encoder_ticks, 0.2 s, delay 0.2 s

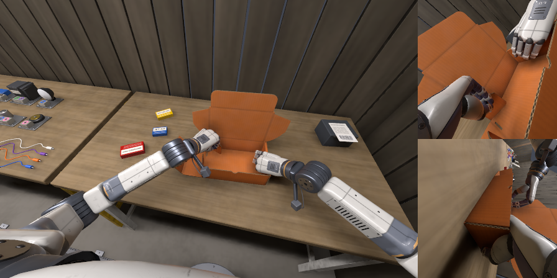R joints 26 48 -49 113 46 -37 -52, 537 -140 22, 69 -3 -72, 4 100 0, 5, tips 12 32 124, 20 51 125, 5 52 125, -13 54 121, -27 76 109. L joints 26 34 -46 114 15 -48 20, 558 67 63, 44 -12 -89, -70 57 -43, 0, tips 15 -41 124, 21 -51 125, 5 -49 125, -13 -51 122, -28 -53 110. Torso joints 681. Base. Camera 126 14 591, 66 11 -74, 17 -99 0
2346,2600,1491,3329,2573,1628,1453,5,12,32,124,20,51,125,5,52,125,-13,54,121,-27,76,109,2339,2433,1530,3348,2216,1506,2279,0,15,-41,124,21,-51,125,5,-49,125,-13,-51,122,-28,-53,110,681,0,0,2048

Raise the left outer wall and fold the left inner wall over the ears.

2336,2599,1488,3319,2567,1651,1441,0,14,49,118,20,43,121,4,49,123,-12,52,121,-27,76,109,2332,2419,1534,3346,2188,1498,2292,0,16,-45,123,21,-48,124,5,-49,125,-13,-51,122,-28,-53,110,681,0,0,2048
